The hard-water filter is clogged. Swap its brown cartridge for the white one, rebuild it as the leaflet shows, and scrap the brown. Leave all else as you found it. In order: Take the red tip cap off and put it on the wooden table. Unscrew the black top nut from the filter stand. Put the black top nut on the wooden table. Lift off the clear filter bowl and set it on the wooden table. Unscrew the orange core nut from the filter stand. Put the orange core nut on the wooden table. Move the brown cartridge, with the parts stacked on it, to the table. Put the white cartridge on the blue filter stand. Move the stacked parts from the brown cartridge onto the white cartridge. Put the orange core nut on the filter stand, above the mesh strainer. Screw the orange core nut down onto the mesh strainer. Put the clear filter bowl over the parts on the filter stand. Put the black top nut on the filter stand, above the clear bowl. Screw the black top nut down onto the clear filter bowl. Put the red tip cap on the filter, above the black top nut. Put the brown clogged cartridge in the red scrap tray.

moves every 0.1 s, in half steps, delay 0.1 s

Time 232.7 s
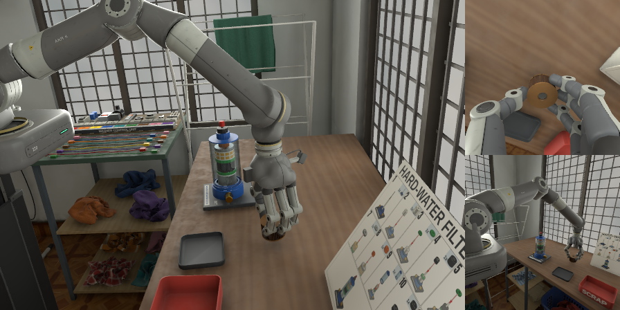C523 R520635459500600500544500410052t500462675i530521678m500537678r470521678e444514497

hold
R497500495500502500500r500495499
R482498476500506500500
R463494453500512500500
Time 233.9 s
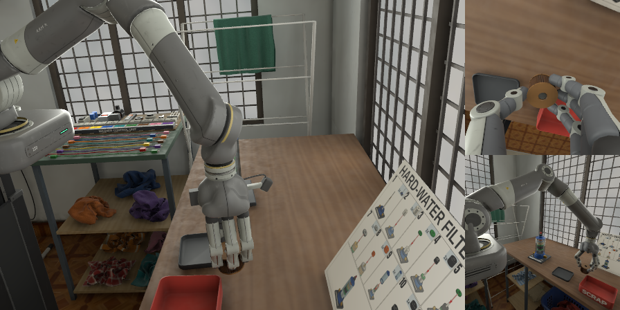C523 R489631421500600500514500401052t500462675i530521678m500536678r470521678e437502479

R431488414498520501500
R437490419498518501500
R451494438501516502500
R469496458500510500500
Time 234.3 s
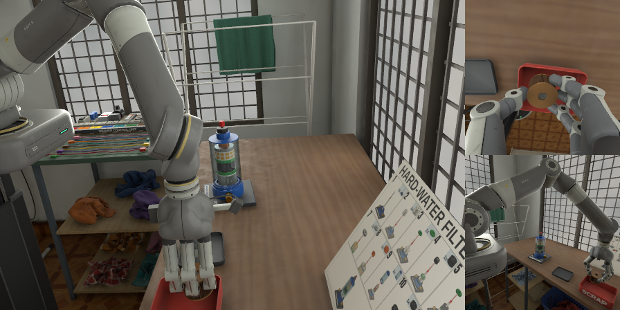C523 R475629403500600500498500400052t500462675i530521678m500536678r470521678e434500469

R485498481498504501500
R495498496
hold
hold
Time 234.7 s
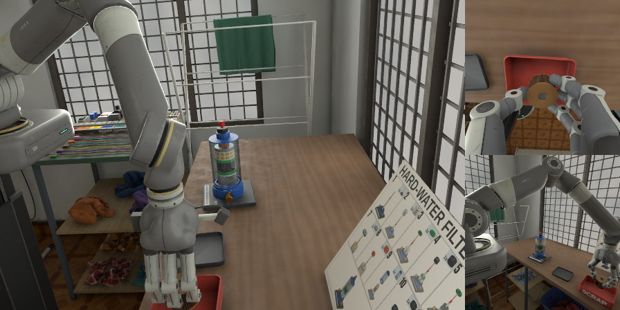C523 R472629399500600500495500400052t500462675i530521678m500536678r470521678e434500468

R497516507500502500500e506508506
R494532513e510514505
R495544510500502500500e512520500
R498546504
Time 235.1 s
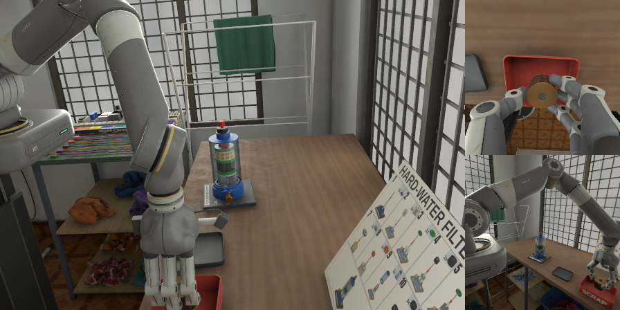C523 R471633400500600500494500400052t500462675i530521678m500536678r470521678e436503468

R499542498
R501532502
R501520502
R500512500
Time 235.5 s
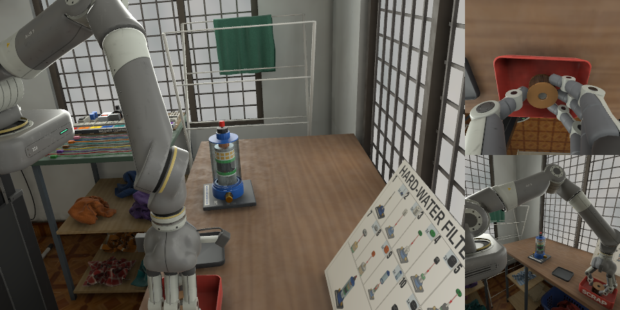C523 R471642401499600500493500400052t500462675i530521678m500536678r470521678e437507466

R499508498
hold
hold
Rt500507499i500497500m500496500r500498500
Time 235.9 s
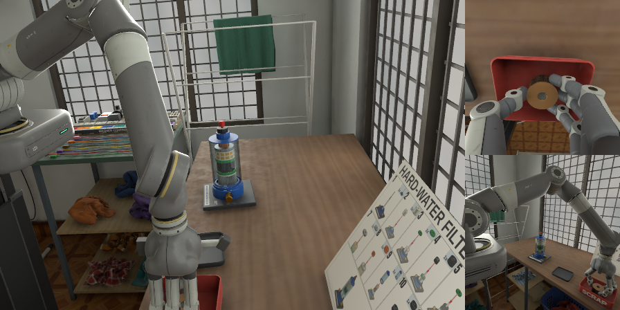C523 R471643401500600500493500400052t500461675i530520677m500536678r470519678e438508466

Rt500502500i500499500m500499500r500499500
Rt500499500i500501500m500501500r500501500
Rt500498500i500502500m500502500r500502500
Rt500497500i500504500m500503500r500504500
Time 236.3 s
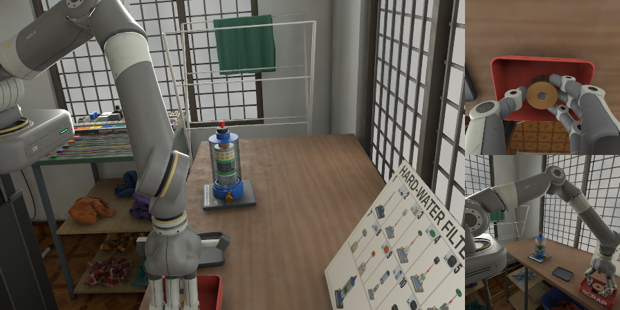C523 R471643401500600500493500400055t500459676i530521678m500537678r470520678e438508466

R498496501t500496500i500505500m500505500r500505500
R498470501t500488500i500518500m500512500r500518500
R500442500t500491500i500523500m500509500r500524500
R500422500t500496500i500517500m500504500r500518500
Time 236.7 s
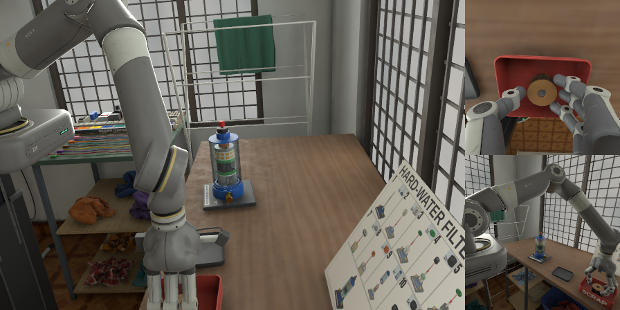C523 R471639401500600500493500400070t500453676i530533678m500545678r470532678e437506467

R500414500t500501500m500499500r500509500
R500412500
R500416500
R500432500
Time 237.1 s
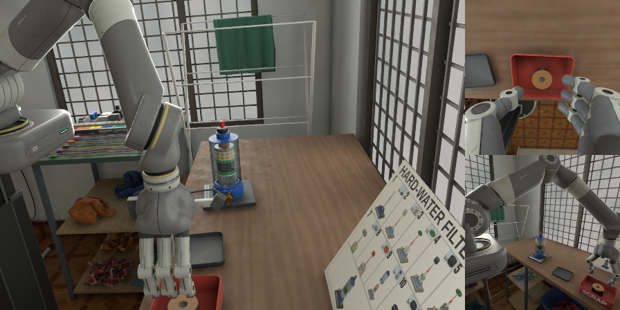C523 R471617401500600500493500400072t500451676i530545678m500546678r470545678e430493472

R500450500
R502474499
hold
hold
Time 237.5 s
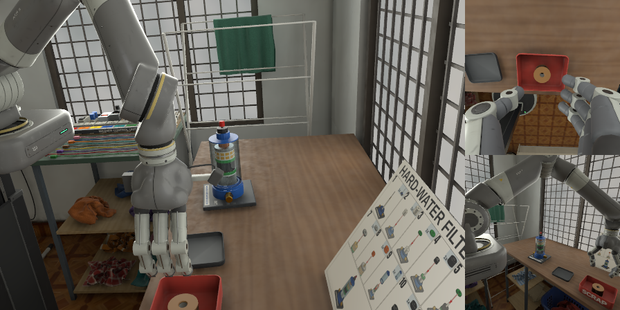C523 R471611401500600500493500400072t500452676i530545678m500546678r470545678e428490473

hold
R498500501
hold
hold
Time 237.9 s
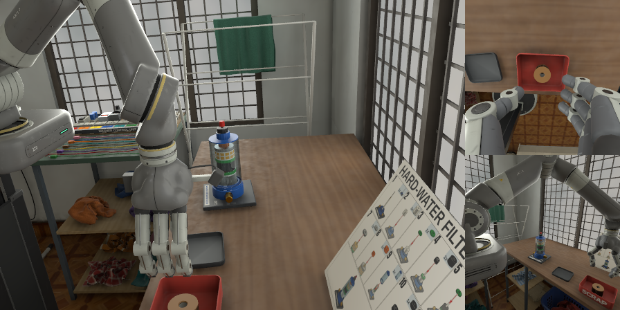C523 R471611401500600500493500400072t500452676i530545678m500546678r470545678e428490473

hold
hold
hold
hold
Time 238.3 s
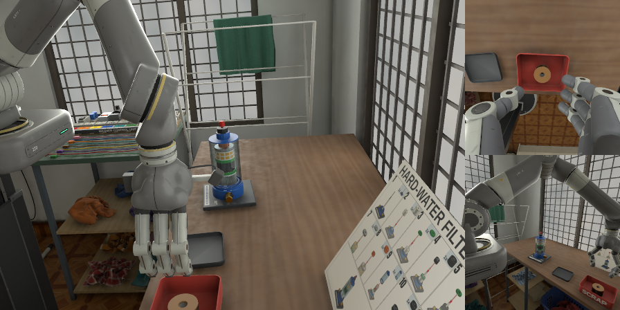C523 R471611401500600500493500400072t500452676i530545678m500546678r470545678e428490473

hold
hold
hold
hold
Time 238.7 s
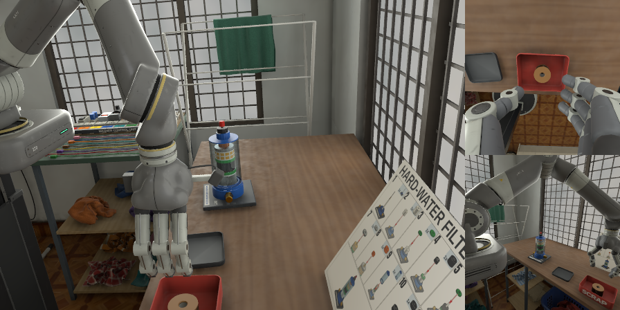C523 R471611401500600500493500400072t500452676i530545678m500546678r470545678e428490473

done
